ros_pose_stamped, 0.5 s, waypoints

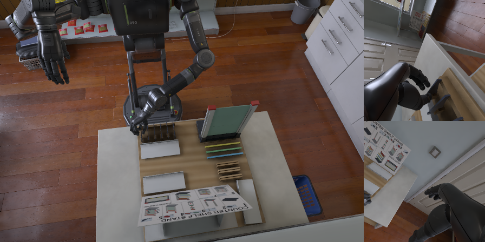R 472 -283 1316, 0 0 -100, 100 0 0, 96, tips 15 -12 123, 21 106 124, 4 106 125, -13 107 122, -28 104 102. L 542 -70 873, 53 -1 -85, 0 100 -1, 12, tips 15 -33 124, 23 -60 125, 6 -61 125, -10 -40 66, -22 -39 59. Base. Camera 1096 19 1981, -47 11 -88, 15 99 4
right_pose: {position: {x: 0.4721, y: -0.2829, z: 1.3163}, orientation: {x: 0.707, y: 0.707, z: 0.001, w: 0.000}}
right_gripper: {position: 0.0960}
right_thumb: {thumb_x: 0.0150, thumb_y: -0.0120, thumb_z: 0.1231}
right_index: {index_x: 0.0211, index_y: 0.1057, index_z: 0.1242}
right_middle: {middle_x: 0.0040, middle_y: 0.1063, middle_z: 0.1253}
right_ring: {ring_x: -0.0125, ring_y: 0.1067, ring_z: 0.1216}
right_little: {little_x: -0.0281, little_y: 0.1044, little_z: 0.1022}
left_pose: {position: {x: 0.5424, y: -0.0704, z: 0.8732}, orientation: {x: 0.000, y: 0.961, z: -0.006, w: 0.278}}
left_gripper: {position: 0.0124}
left_thumb: {thumb_x: 0.0148, thumb_y: -0.0329, thumb_z: 0.1245}
left_index: {index_x: 0.0234, index_y: -0.0599, index_z: 0.1252}
left_middle: {middle_x: 0.0059, middle_y: -0.0608, middle_z: 0.1252}
left_ring: {ring_x: -0.0096, ring_y: -0.0400, ring_z: 0.0658}
left_little: {little_x: -0.0216, little_y: -0.0389, little_z: 0.0595}
base: {forward: 0.0000, left: 0.0000, turn_left: 0.000}

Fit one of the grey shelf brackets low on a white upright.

right_pose: {position: {x: 0.4722, y: -0.2830, z: 1.3163}, orientation: {x: 0.707, y: 0.707, z: 0.001, w: 0.001}}
left_pose: {position: {x: 0.5466, y: -0.0699, z: 0.8619}, orientation: {x: 0.000, y: 0.961, z: -0.006, w: 0.278}}
left_gripper: {position: 0.0113}
left_thumb: {thumb_x: 0.0148, thumb_y: -0.0349, thumb_z: 0.1245}
left_index: {index_x: 0.0234, index_y: -0.0590, index_z: 0.1253}
left_middle: {middle_x: 0.0059, middle_y: -0.0594, middle_z: 0.1253}
left_ring: {ring_x: -0.0097, ring_y: -0.0401, ring_z: 0.0664}
left_little: {little_x: -0.0213, little_y: -0.0388, little_z: 0.0600}
